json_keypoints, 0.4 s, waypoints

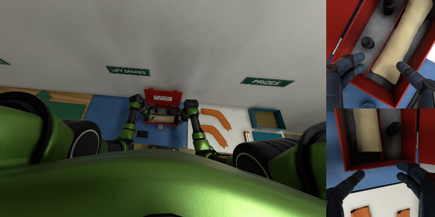R 405 -107 119, 26 20 -94, 96 2 27, 58, tips 0 -38 145, 12 37 147, -12 37 146. L 415 139 104, 21 -30 -93, -91 -41 -8, 57, tips 0 38 145, 12 -37 147, -12 -37 147. Base. Camera 91 6 1014, 39 4 -92, 10 -100 0
{"right": {"points": [373.9, -131.6, 231.9, 367.6, -108.2, 108.1, 442.5, -106.6, 129.0], "thumb": [0.0, -38.0, 145.4], "index": [11.5, 36.7, 146.6], "middle": [-11.5, 37.2, 146.2]}, "left": {"points": [388.8, 174.9, 215.8, 379.4, 123.5, 101.0, 449.7, 155.3, 107.1], "thumb": [0.0, 37.8, 145.3], "index": [11.5, -36.6, 146.7], "middle": [-11.5, -36.8, 146.7]}, "base": [0.0, 0.0, 0.000]}

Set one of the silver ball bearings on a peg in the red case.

{"right": {"points": [361.1, -211.5, 243.9, 366.9, -212.3, 118.0, 439.2, -207.3, 145.0], "thumb": [0.0, -38.4, 145.7], "index": [11.5, 37.6, 146.5], "middle": [-11.5, 37.1, 146.2]}, "left": {"points": [394.5, 190.5, 217.1, 394.6, 137.2, 102.9, 449.7, 191.3, 103.7], "thumb": [0.0, 38.0, 145.6], "index": [11.5, -36.8, 146.8], "middle": [-11.5, -37.2, 146.7]}, "base": [-0.1, -0.1, 0.000]}
